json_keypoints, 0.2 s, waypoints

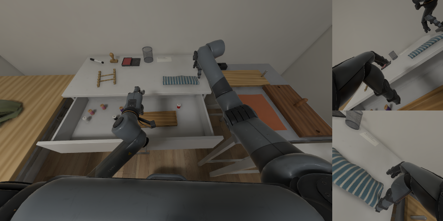R 774 -187 942, 1 0 -100, 100 7 1, 92, tips 17 -8 123, 29 101 125, 6 101 125, -13 40 67. L 481 141 958, 57 4 -82, -82 -7 -57, 96, tips 17 12 122, 29 -102 125, 6 -107 125, -13 -41 66. Base. Head 2 55. Camera 122 3 1399, 57 2 -82, 3 -100 0
{"right": {"points": [773.6, -187.5, 1061.5, 718.4, -191.5, 941.2, 830.3, -183.1, 941.9], "thumb": [16.8, -7.6, 123.5], "index": [28.6, 101.3, 125.1], "middle": [5.6, 100.9, 124.6], "ring": [-13.1, 40.3, 66.5]}, "left": {"points": [412.9, 136.7, 1056.4, 433.7, 137.2, 924.7, 528.7, 145.1, 990.9], "thumb": [16.6, 12.4, 121.8], "index": [28.6, -102.0, 124.8], "middle": [5.6, -106.7, 124.6], "ring": [-13.1, -40.5, 66.2]}, "base": [0.0, 0.0, 0.000], "head": [0.032, 0.959]}

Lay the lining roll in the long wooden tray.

{"right": {"points": [773.9, -187.6, 1057.3, 716.7, -191.6, 937.0, 832.3, -183.0, 937.6], "thumb": [16.8, -11.6, 122.5], "index": [28.6, 105.3, 124.1], "middle": [5.6, 105.9, 124.6], "ring": [-13.2, 40.5, 66.5]}, "left": {"points": [472.2, 120.7, 1065.6, 480.3, 120.7, 932.5, 581.2, 128.8, 989.3], "thumb": [16.7, 12.5, 121.8], "index": [29.5, -106.1, 123.1], "middle": [5.6, -106.8, 124.5], "ring": [-13.4, -40.8, 66.0]}, "base": [0.1, 0.0, 0.000]}
